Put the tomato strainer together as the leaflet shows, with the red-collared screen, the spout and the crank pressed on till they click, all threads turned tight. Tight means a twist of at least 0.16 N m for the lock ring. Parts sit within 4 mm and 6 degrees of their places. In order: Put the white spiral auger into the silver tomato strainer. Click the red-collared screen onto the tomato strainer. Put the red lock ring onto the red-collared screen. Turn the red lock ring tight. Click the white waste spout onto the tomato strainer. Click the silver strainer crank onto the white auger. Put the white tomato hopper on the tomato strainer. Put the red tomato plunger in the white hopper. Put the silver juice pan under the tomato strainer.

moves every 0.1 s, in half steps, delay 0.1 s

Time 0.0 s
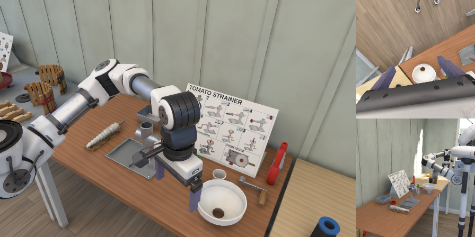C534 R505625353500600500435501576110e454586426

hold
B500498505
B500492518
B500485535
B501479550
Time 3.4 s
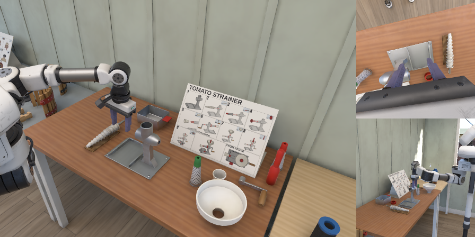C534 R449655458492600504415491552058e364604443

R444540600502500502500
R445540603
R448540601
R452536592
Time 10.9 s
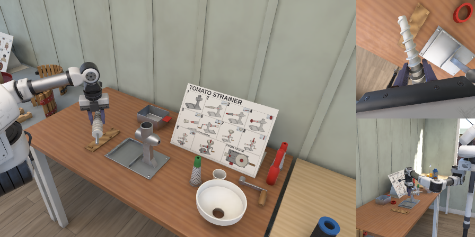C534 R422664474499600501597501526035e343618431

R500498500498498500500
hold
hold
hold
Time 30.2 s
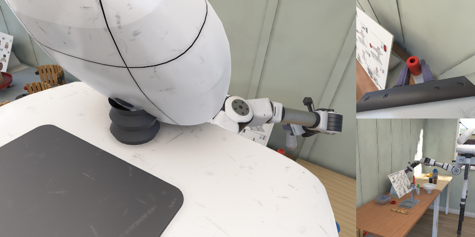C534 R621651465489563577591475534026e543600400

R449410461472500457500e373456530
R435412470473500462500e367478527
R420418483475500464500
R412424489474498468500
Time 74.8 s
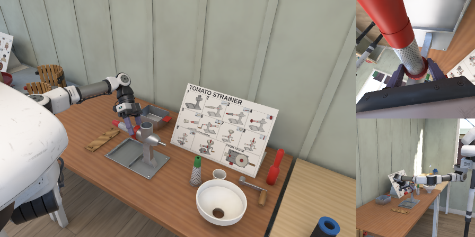C534 R465668463536572441548540578058e390619428

R503504505578500451500
R505504505578500451500e390568411
R505504505578500451500
R505502505580500450500
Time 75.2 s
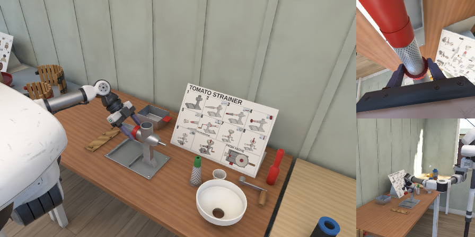C534 R466668464560578481551481584058e365625412

R505500505580500450500
R505498503578500451500
R505498503573500454500
R505496503566500459510
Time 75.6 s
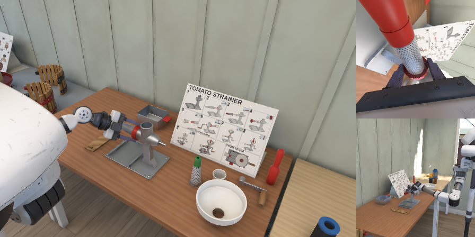C534 R466668465587544524529417548058e353651389

R503498503551500470507
R503498503532500482500
R504500501502500500500
R500502500474500517500e467438538
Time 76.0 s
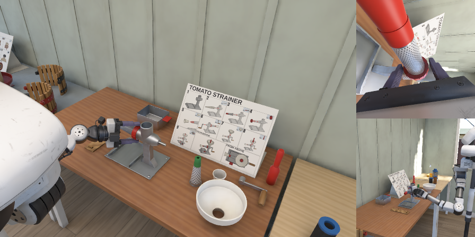C534 R467667465593518533512403519067e361676373

R498504498448500532500
R498506498432500543500
R497506497424500547500
R497504495420498548500
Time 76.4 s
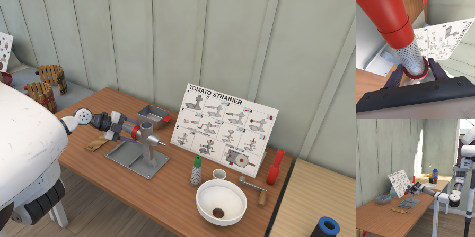C534 R467668465584552518535425556065e353653388

R497504495420500548500e555386606
R495502495420500548500
R497500495420500550500
R497498495422502549500
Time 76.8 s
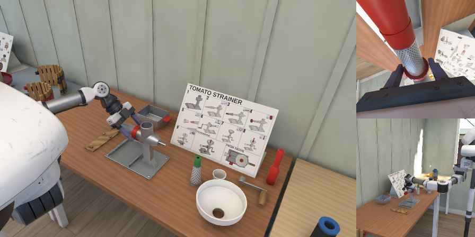C534 R466669464559578477551486585065e364627411

R499498496441502537500
R498500498464500523500
R497502497476500515500
R498502498479500512500
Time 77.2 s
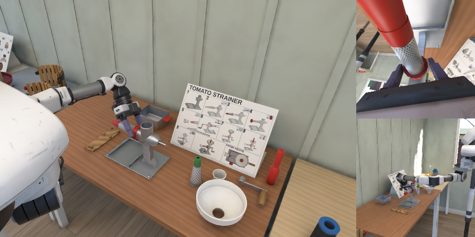C534 R465668463540575447549532581065e382619425

R500502498479500512500
R498500498479500514490
R498500500479502514500
R500500500479502512500
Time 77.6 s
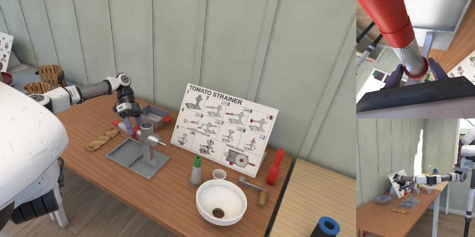C534 R465668463534570437546547576065e390619428

R500502500500500502500
R500502500526500485500
R502504502552498468500e408500460
R503504505570498458500
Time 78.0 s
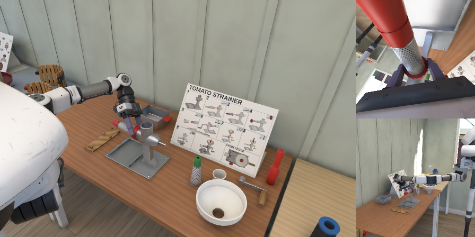C534 R465668463535572440548541578058e390619428

R503504507577500453496
R503502507580500452500e388554413
R503502507580500450500
R503500505580500450500
